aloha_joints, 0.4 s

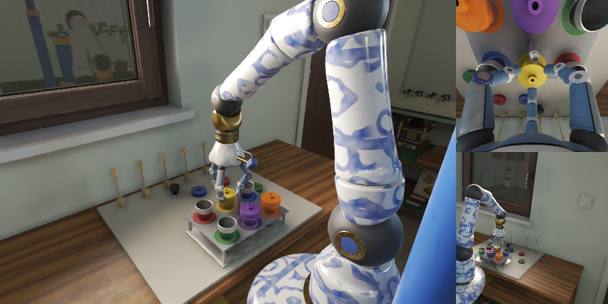R joints -3 9 -4 120 2 52 -64, 418 -1 111, -1 2 -100, 48 88 1, 43, tips 0 -29 145, 26 16 146, -25 15 146. Torso joints 430. Base. Camera -76 410 522, 69 -59 -42, -65 -76 0
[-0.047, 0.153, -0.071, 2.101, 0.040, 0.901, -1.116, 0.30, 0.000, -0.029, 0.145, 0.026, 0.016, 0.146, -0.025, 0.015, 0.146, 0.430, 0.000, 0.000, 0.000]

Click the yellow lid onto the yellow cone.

[-0.046, 0.175, -0.069, 2.110, 0.043, 0.872, -1.119, 0.20, 0.000, -0.009, 0.137, 0.000, 0.001, 0.132, 0.000, 0.000, 0.132, 0.429, 0.000, 0.000, 0.000]
